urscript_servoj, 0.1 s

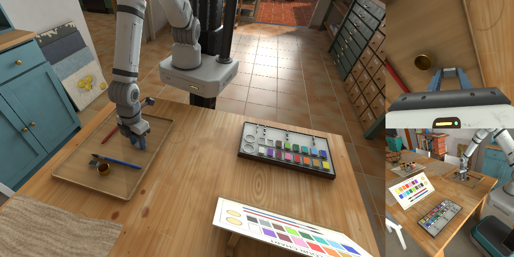R joints -11 41 110 1 30 14, 554 101 23, 0 1 -100, 5 100 1, 38. Torso joints 454. Camera 866 519 574, -62 -36 -70, -52 86 1
servoj([-0.1995, 0.7071, 1.9155, 0.0111, 0.5163, 0.2419])
rq_move(166)
set_torso([0.454])

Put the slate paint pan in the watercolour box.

servoj([-0.1995, 0.7064, 1.9145, 0.0119, 0.5171, 0.2341])
rq_move(191)
